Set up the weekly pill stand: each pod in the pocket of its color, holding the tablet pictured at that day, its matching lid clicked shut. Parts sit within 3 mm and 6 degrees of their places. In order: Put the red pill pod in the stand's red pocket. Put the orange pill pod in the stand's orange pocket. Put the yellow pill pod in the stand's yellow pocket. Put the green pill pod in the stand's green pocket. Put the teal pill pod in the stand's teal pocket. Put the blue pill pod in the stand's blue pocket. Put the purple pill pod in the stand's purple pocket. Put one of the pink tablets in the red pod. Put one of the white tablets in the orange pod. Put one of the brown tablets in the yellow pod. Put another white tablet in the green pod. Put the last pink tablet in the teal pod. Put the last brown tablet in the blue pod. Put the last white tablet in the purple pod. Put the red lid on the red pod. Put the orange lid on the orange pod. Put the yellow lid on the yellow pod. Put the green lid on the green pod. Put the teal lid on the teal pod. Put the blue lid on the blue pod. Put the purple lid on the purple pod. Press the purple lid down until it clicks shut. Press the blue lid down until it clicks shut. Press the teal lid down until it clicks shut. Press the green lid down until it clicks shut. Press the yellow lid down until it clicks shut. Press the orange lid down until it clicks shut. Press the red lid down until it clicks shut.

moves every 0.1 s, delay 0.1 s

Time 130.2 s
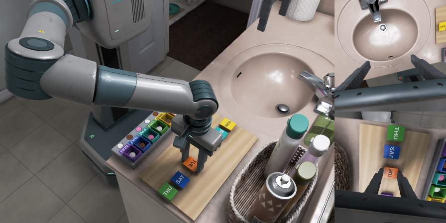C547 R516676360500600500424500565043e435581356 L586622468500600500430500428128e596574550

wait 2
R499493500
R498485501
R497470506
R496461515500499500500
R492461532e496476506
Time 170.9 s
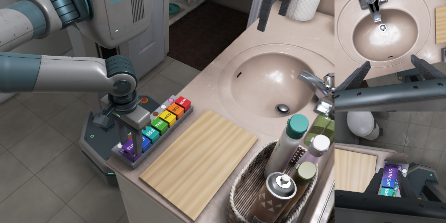C547 R472664368500600500421500561043e390577356 L586622468500600500430500428128e596574550

hold
R499503501
R499507501
R499509501
R499509501
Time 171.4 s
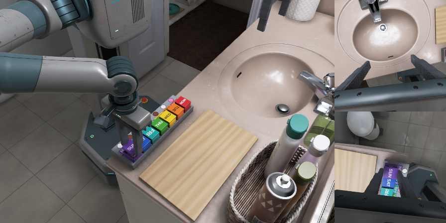C547 R472666368500600500421500561043e391578355 L586622468500600500430500428128e596574550

R499508501
R499507501
hold
hold
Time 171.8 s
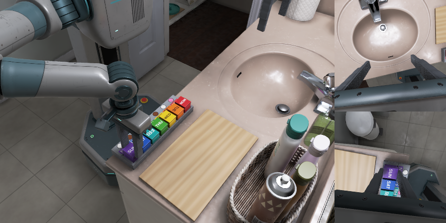C547 R472669368500600500421500561043e391580355 L586622468500600500430500428128e596574550

R500501501500501500511
hold
hold
hold
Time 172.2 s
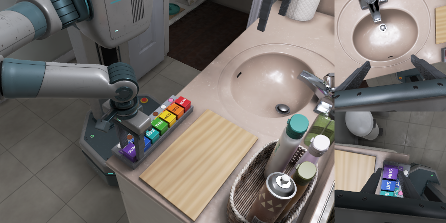C547 R472670368500600500421500562054e391580355 L586622468500600500430500428128e596574550

R499497501
R499493501
R499489501500499499500
R499490501
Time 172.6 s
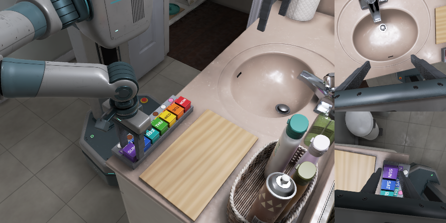C547 R472668368500600500421500562054e390579355 L586622468500600500430500428128e596574550

hold
hold
hold
R500499501500500500460
hold
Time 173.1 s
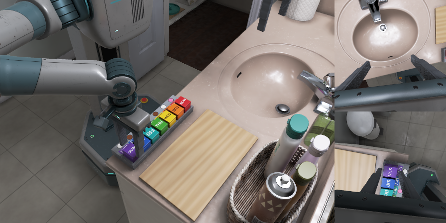C547 R472667368500600500421500561049e390579355 L586622468500600500430500428128e596574550

hold
hold
hold
R499503500
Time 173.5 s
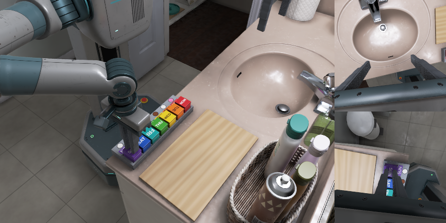C547 R472666368500600500421500561014e390579355 L586622468500600500430500428128e596574550

R499508500
R499513500e506502499
R499517500e507504498
R499518500
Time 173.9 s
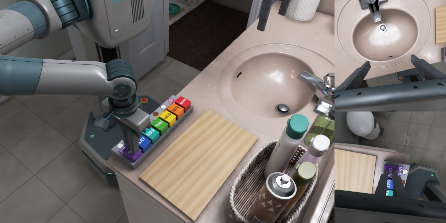C547 R472668368501600499421501561014e390579355 L586622468500600500430500428128e596574550

hold
hold
hold
hold
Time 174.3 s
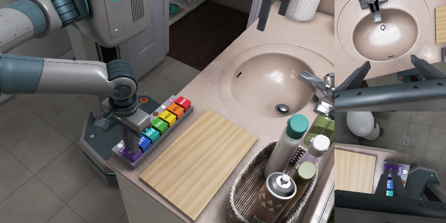C547 R472668368500600499421500561014e391579355 L586622468500600500430500428128e596574550

R499506500
R500496501
R502492504500500500500
R507490510
R513491519
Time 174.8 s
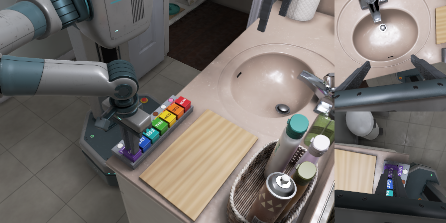C547 R473667368500600500421500561014e392578355 L587622467500600500431500428128e596574550

R517495525
R515501521
R509507513e517497499
R504515505
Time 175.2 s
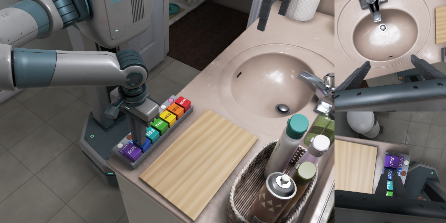C547 R478666375500600499421500561014e399576355 L586622468500600500430500428128e596574550

R500521502
R499518501
hold
hold
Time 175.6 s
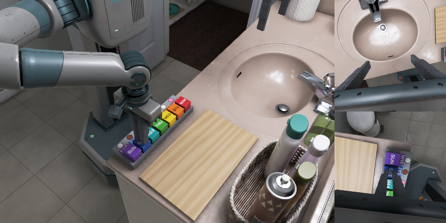C547 R478668376500600499421501561014e400576355 L586622468500600500430500428128e596574550

hold
hold
R499506500501501500500
R499496501
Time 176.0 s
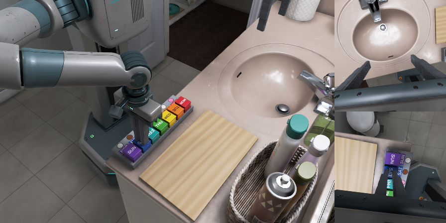C547 R479668376500600499421500561014e400576355 L586622468500600500430500428128e596575550

R502492504
R506490510
R512491519
R517495524e527489501
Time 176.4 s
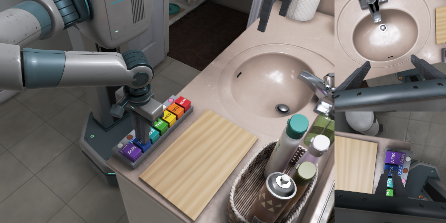C547 R480666378499600500422500562014e403575355 L587622468500600500430500428128e596574550

R515501520
R509507512
R503516505
R500522502
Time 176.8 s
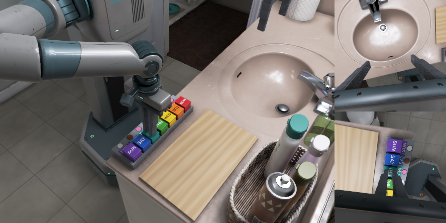C547 R485667384499600500422500562014e410573355 L587622468500600500430500428128e596574550

R499518501
hold
hold
hold
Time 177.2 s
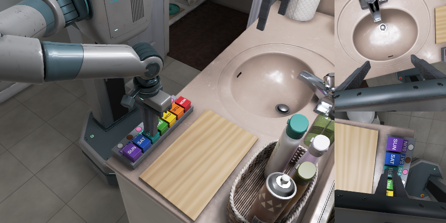C547 R485668384500600499422501562014e410574355 L586622468500600500430500428128e596574550

hold
R498506500
R499496501
R501492504
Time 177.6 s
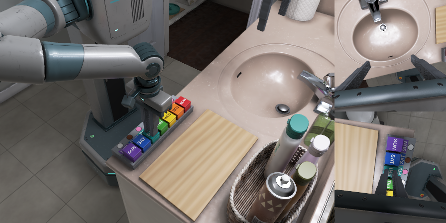C547 R485668384499600500422500562014e410574355 L587623468500600500431500428128e596575550

R506490510e507491502
R512491520e521489504
R518495526e530490504
R516501521
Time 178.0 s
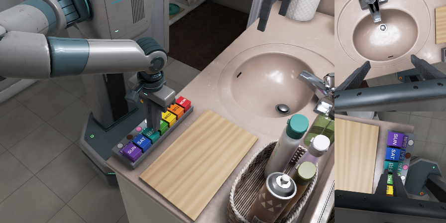C547 R490665391500600500422500562014e416571356 L586622468500600500430500428128e595574550

R510507513
R503516505
R499522502
R498518500
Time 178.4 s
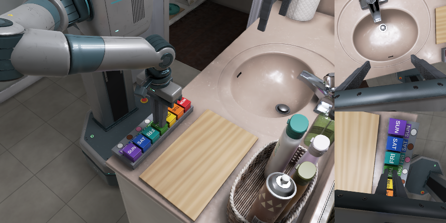C547 R492668393500600499422500562014e421571356 L586622468500600500430500428128e596574550

hold
hold
R498517500
hold
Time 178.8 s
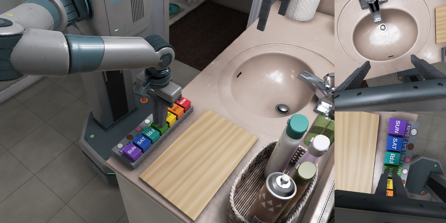C547 R492668393500600499422500562014e421572356 L586622468500600500430500428128e596575550

R498515500
R498506500
R499496500
R501492504e502493502
R505490509
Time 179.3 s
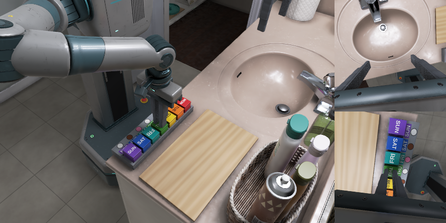C547 R492667393499600500422499562014e421571356 L587623468500600500431500428128e596575550

R512491518
R517496523
R516502520
R510507511
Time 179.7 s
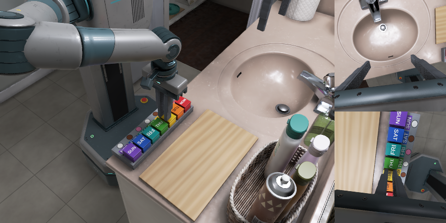C547 R497665399499600500422500562014e429569358 L586622468500600500430500428128e596574550

R503515504
R499521501e508512498
R498518501e506510498
Re505509498
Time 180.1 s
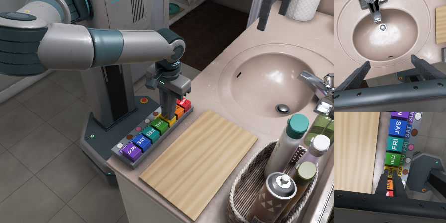C547 R498668400500600499422501562014e431570359 L586622468500600500430500428128e596574550

hold
hold
hold
R498506500
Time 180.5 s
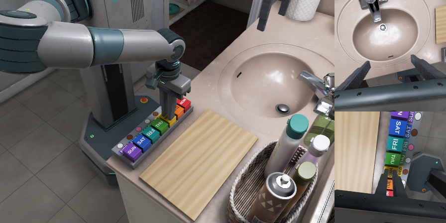C547 R498668400500600499422500562014e431570359 L586622468500600500430500428128e596574550

R498497501
R501492504
R505490510
R512491519
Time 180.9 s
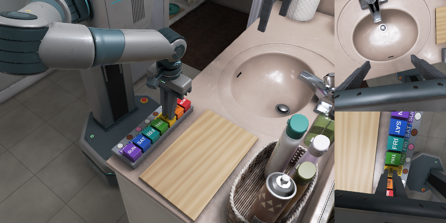C547 R499666401499600500422500562014e432569359 L587622468500600500430500428128e596574550

R517496524e529494510
R516502520
R510507512
R503515505
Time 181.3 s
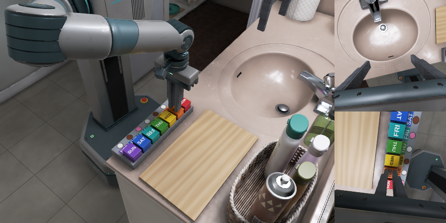C547 R505666408499600500422500562014e441567362 L587622468500600500430500428128e595575550

R499521501
R498518500
hold
hold
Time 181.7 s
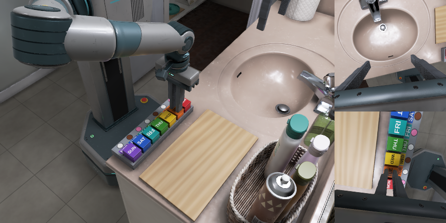C547 R505668409500600499422501562014e442569362 L586622468500600500430500428128e596574550

hold
R498517500
R498515500
R498506500
R499497500
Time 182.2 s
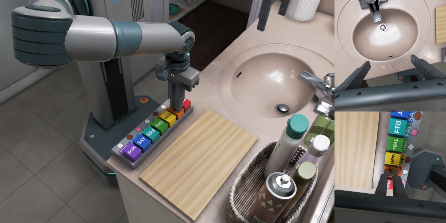C547 R505668409500600499422500562014e442569362 L586622468500600500430500428128e596575550

R501492504
R505490509500499499500e508491506
R512491519
R517496525
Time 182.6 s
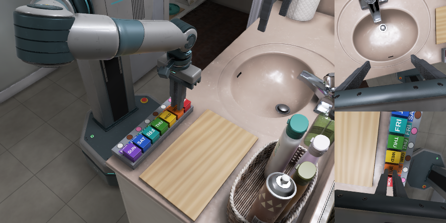C547 R507665411500600500421500561014e444566364 L586622468500600500430500428128e596574550

R515502521
R509507512
R502515505
R499521501
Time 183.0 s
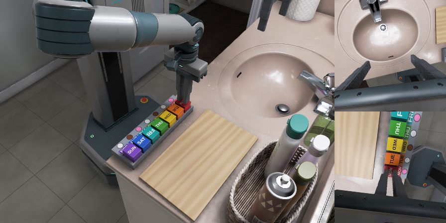C547 R511667417500600500421500562014e451567366 L587622468500600500430500428128e596574550

R498518500
hold
R498517500
hold
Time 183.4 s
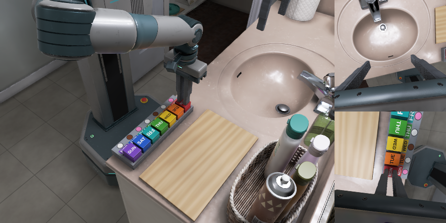C547 R511668417500600499421501561014e452568366 L586622468500600500430500428128e596574550

hold
R498511500
R498503500
R498487500e495491502
R497468501e490480504
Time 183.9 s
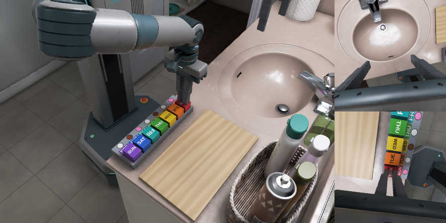C547 R511668417500600500421500562014e451567366 L587622468500600500430500428128e596575550

R493447505e483469507
R487439510500500499540e479466508
R476450518500500500540
R470466523500500501540
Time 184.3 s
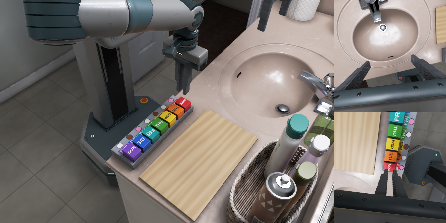C547 R509651419501600500421501562035e444556369 L586622468500600500430500428128e595574550

R472482521500500501520
R479491516
R488496509
hold
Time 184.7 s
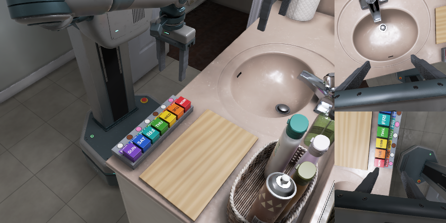C547 R500644426500600499421501561070e441551370 L587622468500600500430500428128e595574550

hold
hold
hold
hold
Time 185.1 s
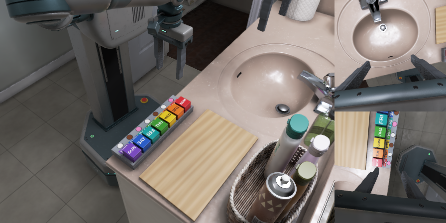C547 R499644427500600500421500562070e441551370 L587622468500600500430500428128e595574550

R498500500
hold
hold
R498500500
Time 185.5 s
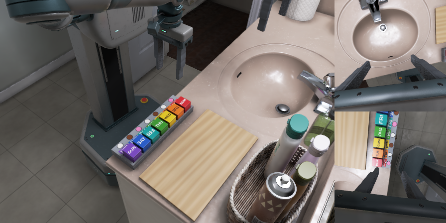C547 R499644427500600500421500562070e441551370 L587622468500600500430500428128e596574550

hold
hold
hold
hold
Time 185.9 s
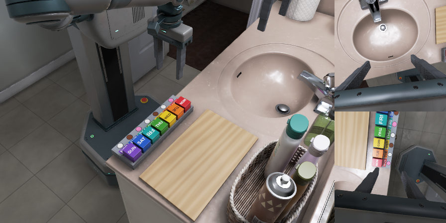C547 R499644426500600500421500562070e441551370 L587622468500600500430500428128e596574550

done
